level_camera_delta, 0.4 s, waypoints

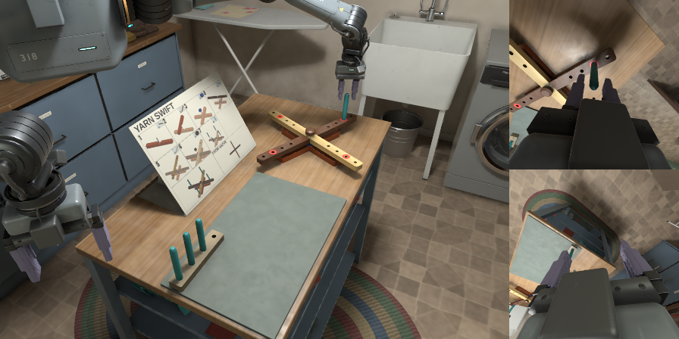R -294 457 381, 0 100 0, -94 0 -35, 94. L 314 634 1256, 0 100 0, 100 0 -6, 36. Base. Camera 789, -2 61 79, 100 3 0

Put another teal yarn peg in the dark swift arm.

R500500500 L468499421 B500500500
